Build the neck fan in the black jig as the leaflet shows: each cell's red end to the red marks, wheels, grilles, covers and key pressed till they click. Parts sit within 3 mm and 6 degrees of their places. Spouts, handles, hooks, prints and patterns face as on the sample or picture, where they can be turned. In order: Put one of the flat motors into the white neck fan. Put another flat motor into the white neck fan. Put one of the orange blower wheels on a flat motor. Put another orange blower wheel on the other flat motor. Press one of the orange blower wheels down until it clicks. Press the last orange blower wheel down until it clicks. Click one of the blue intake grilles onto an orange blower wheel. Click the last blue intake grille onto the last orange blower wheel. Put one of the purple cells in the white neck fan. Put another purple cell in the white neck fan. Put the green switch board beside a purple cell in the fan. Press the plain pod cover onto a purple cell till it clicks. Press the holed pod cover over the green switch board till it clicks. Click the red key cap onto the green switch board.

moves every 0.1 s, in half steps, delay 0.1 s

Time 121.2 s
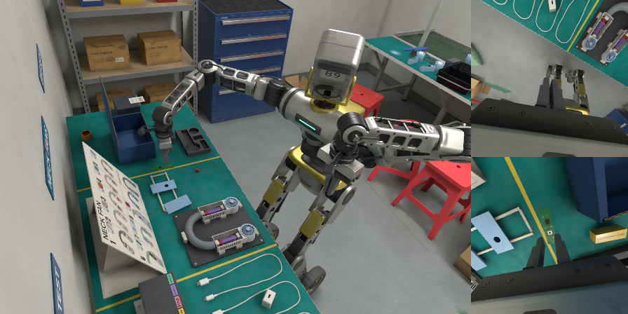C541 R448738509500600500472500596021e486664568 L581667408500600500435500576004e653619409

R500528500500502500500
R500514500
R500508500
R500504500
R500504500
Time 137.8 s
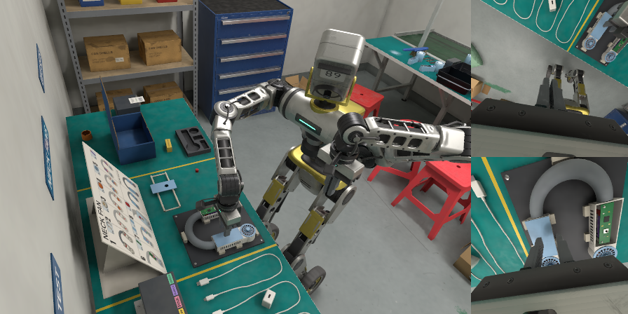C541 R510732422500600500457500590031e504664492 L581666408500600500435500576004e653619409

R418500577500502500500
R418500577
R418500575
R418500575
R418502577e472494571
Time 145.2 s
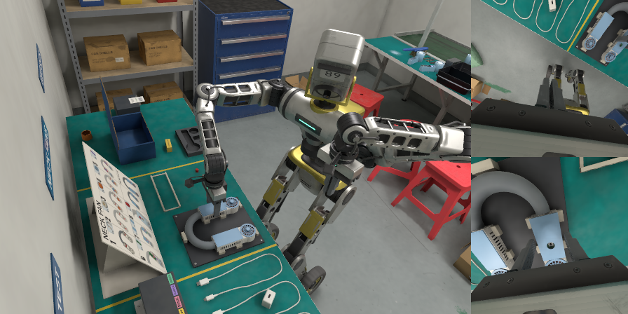C541 R501738448500600501457500590054e488662516 L581667408500600500435500576004e653619409

hold
hold
R500496500
R500490500
R500490500
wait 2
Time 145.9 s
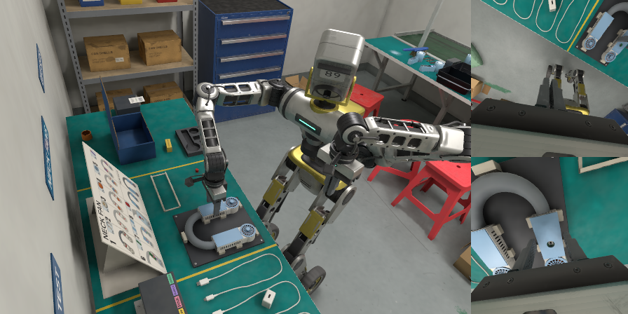C541 R501736448500600501457500590054e488662516 L581667408500600500435500576004e653619409

R500500500499500502472
hold
hold
hold
hold
R500506500
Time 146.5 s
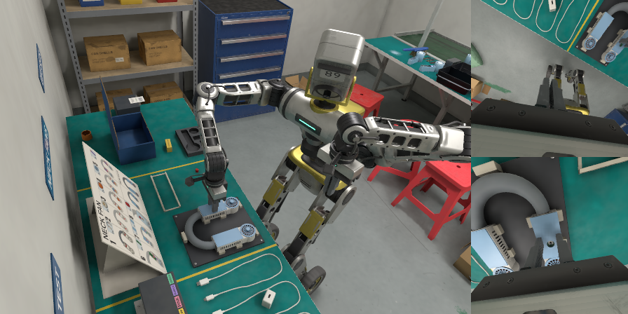C541 R501736448500600500457500590026e488662516 L581667408500600500435500576004e653619409

R500512500
R500516500
R500520500
R500526500
R500530500
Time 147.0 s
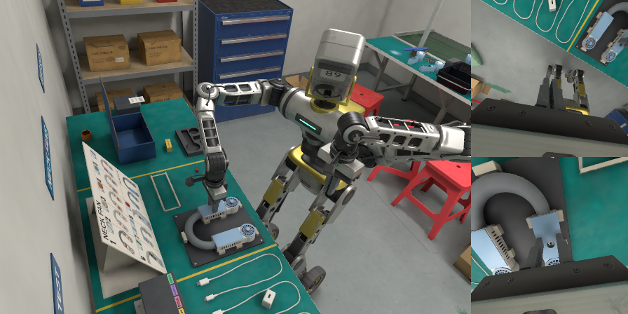C541 R501737448499600500457500590026e488662516 L581666408500600500435500576004e653619409

hold
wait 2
R500514500
R500502500
R500492500
R499482504
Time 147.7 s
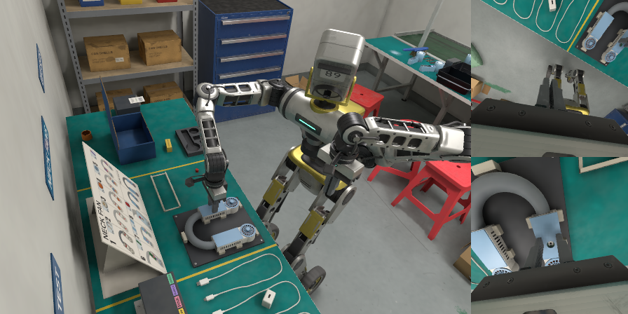C541 R501737448500600500457500590026e488662516 L581667408500600500435500576004e653619409

R492472527
R481472555
R470482580
R466492596
R467500601e485492604
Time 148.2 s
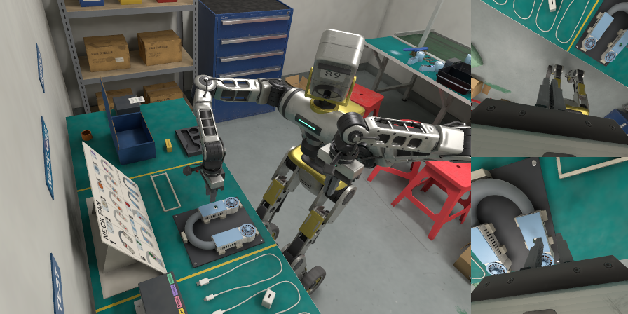C541 R497731458500600500457500590026e485659527 L581666408500600500435500576004e653619409

R465500600501500498500e494492601
R465500600
R464500601
R467502601
R468504597
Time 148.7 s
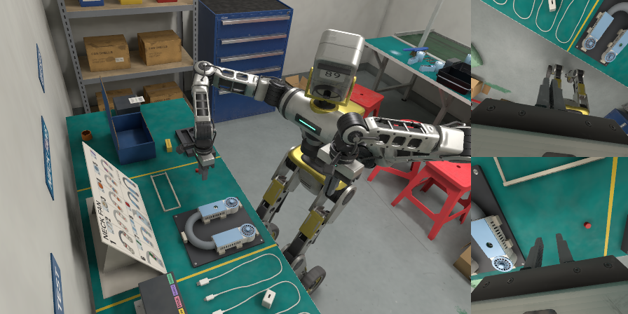C541 R488731485500600500457500590026e483659555 L581667408500600500435500576004e653619409

R471510581
R477518565
R487520539
R494520516
R497514503
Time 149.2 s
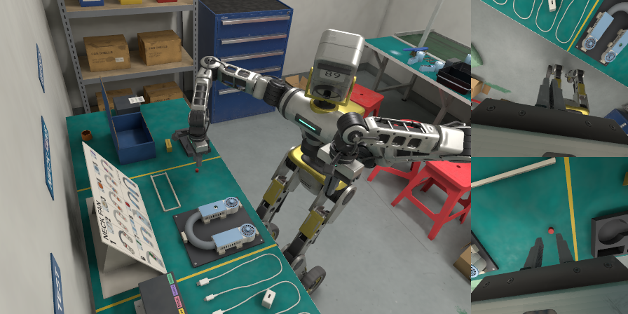C541 R481734505500600500457500590026e488663575 L581666408500600500435500576004e653619409

R499508502
hold
hold
hold
R501522498
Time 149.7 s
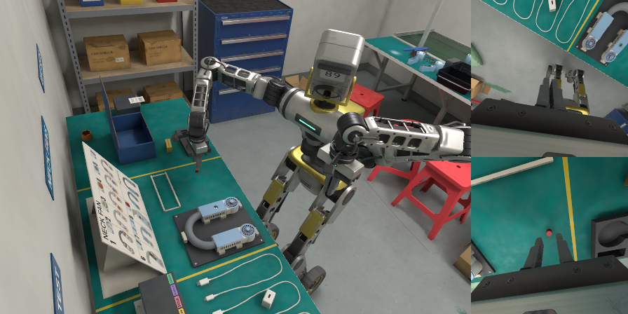C541 R481736505500600500457500590026e488663575 L581667408500600500435500576004e653619409

R503542500
R502540501e495504490
R500524500499500502500
R498514499
R500510500
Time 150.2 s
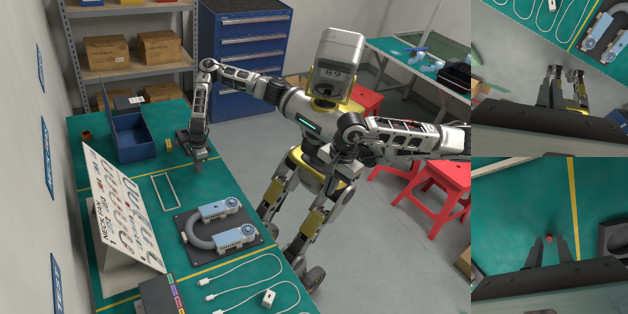C541 R481744505500600500457500590026e488664573 L581667408500600500435500576004e653618409

R500504500
R500502500
R500502500
R500502500500500500481
R500500500
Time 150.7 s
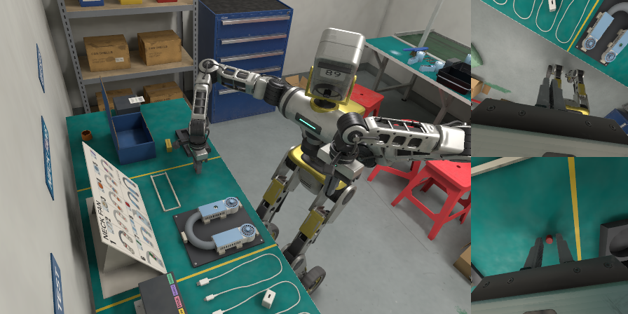C541 R481745505500600500457500590024e488665573 L581667408500600500435500576004e653619409

hold
hold
R500500500500500500495
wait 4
R500484500
R500466497
R507442483
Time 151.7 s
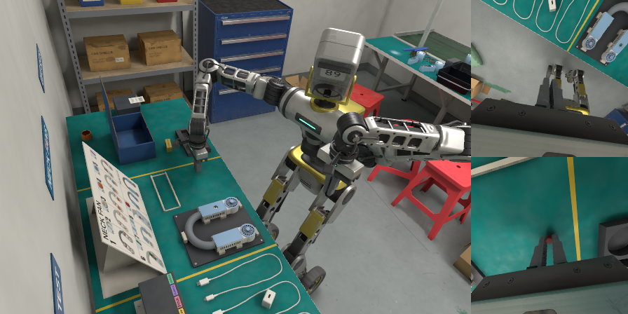C541 R481743505500600500457500590013e488665573 L581667408500600500435500576004e653619409

R516432464
R527442433
R535464411e477472414
R540484400e479476396
R540494397e486484392
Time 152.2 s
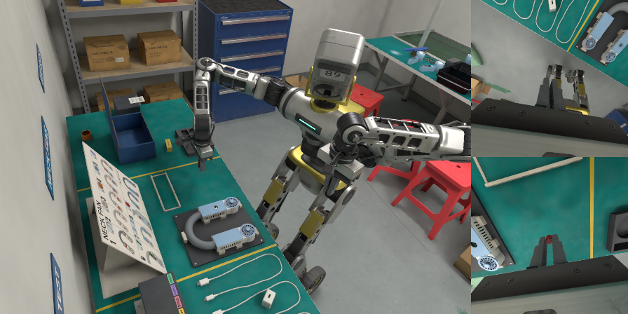C541 R488730490500600500457500590013e485659563 L581667408500600500435500576004e653619409

R542500395e493490390
R542500398
R542500398
R539502401
R534506413
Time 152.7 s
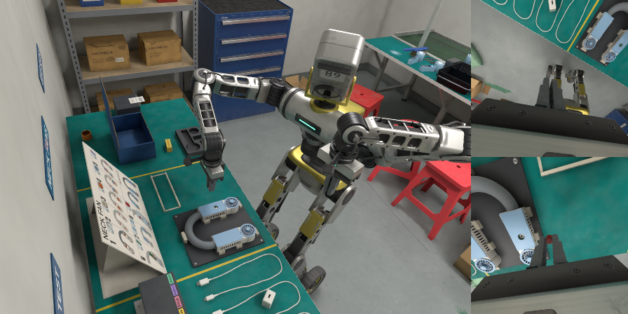C541 R499729462500600500457500590013e484657533 L581667408500600500435500576004e653619409

R528512432
R517518459
R506520481
R500514494
R501508498
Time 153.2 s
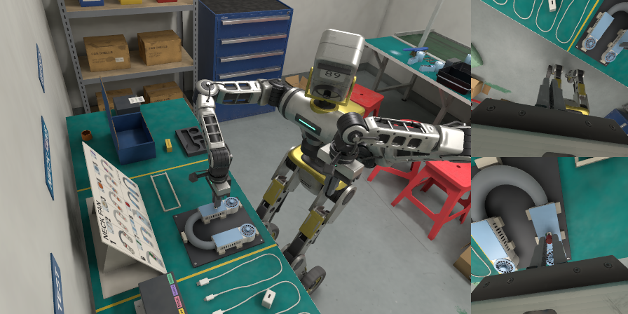C541 R504733449500600500457500590013e487660518 L581667408500600500435500576004e653619409

hold
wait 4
R497504500
R497508500
R499510502
R500508500
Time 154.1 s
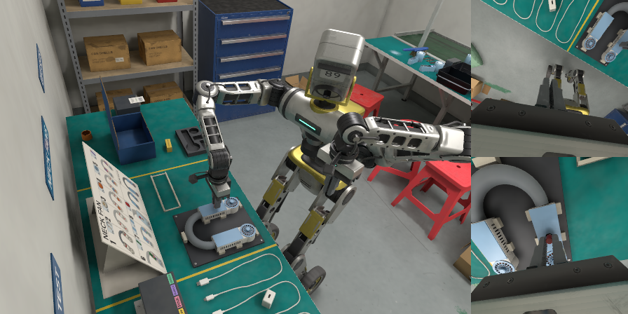C541 R504734449500600500457500590013e488661517 L581667408500600500435500576004e653619409

R500506500
R500506500
R500506500
R500508500
R500512500
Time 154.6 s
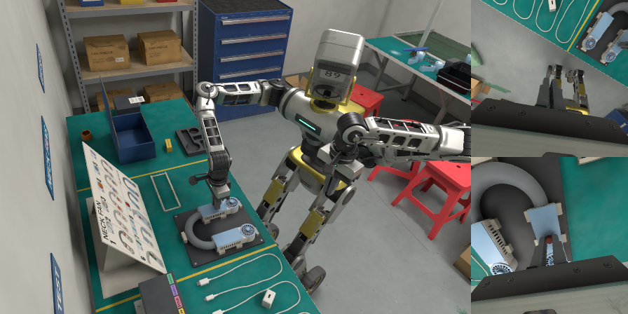C541 R504736449500600500457500590013e487662517 L581667408500600500435500576004e653619409

R500516500
R500522500
R500524500
R500524500
R500524500
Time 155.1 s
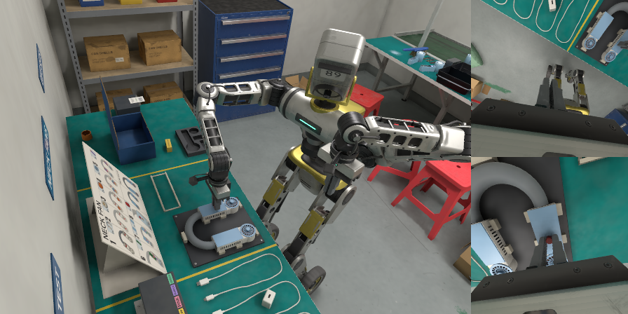C541 R504737449499600500457500590013e488662517 L582666408500600500435500576004e653619409

hold
hold
R500512500 L497500497500500500523
R500502500501500498510 L497500497500500500540
R500500500 L498500499500500500540
R500498500 L500500500500500500510
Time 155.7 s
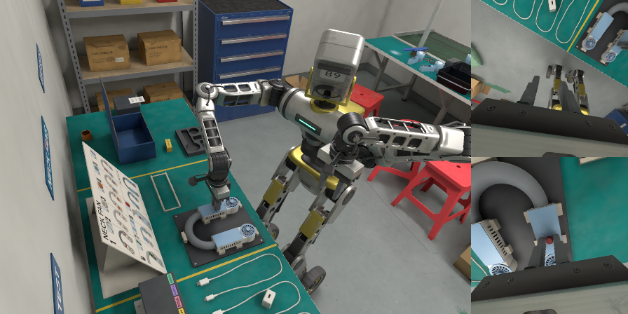C541 R504737449500600500457500590023e488662517 L581667408500600500435500576049e653619409

hold
L500500500
hold
R500496500
R500484500
R500468503e500476506
R503452524
